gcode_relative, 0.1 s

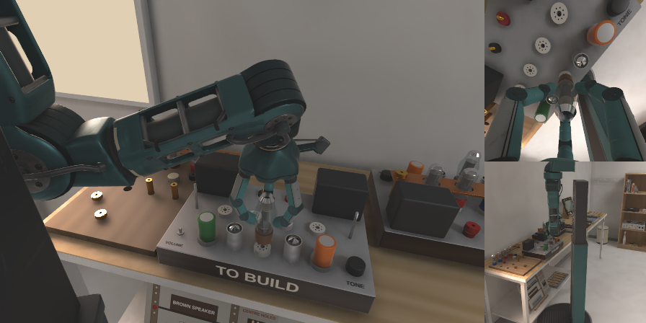R 115 -330 157, 0 0 -100, -92 39 0, 33, tips 0 -24 152, 22 13 152, -21 12 152. Base. Camera -251 -203 497, 83 -19 -52, -21 -98 2

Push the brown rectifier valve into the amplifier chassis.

G91 G1 X0.1 Y-0.2 Z-0.4 A0.2 B-0.1 C-0.1 S18.2
